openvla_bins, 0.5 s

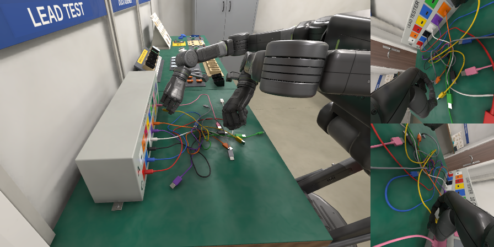R -68 -45 785, -46 74 48, 4 56 -83, 0, tips 17 39 106, 19 51 108, 7 45 63, -10 43 56, -22 42 51. L 175 22 645, 24 94 23, 84 -32 45, 0, tips 17 -39 106, 20 -51 107, 6 -43 68, -10 -41 60, -21 -40 55. Base. Camera 431, -2 -83 -56

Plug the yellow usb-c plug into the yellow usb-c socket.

132 125 131 128 144 138 0 128 125 131 128 131 131 128 128 128 128 128 128 128 128 128 121 123 119 128 148 141 1 128 130 129 127 124 128 128 128 128 128 128 129 128 128 129 128 128 128
